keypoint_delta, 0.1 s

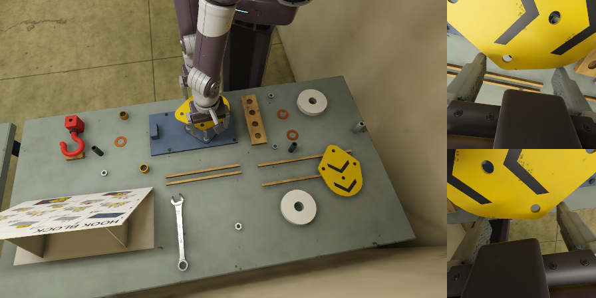R -81 696 517, -1 100 3, -97 0 -23, 94. L -49 696 380, 0 100 -1, 97 1 22, 94. Base. Camera 816, 0 92 40, 100 0 0

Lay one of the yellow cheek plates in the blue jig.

R509498493505499490503500499 L504501500500500499499500508 B500500500
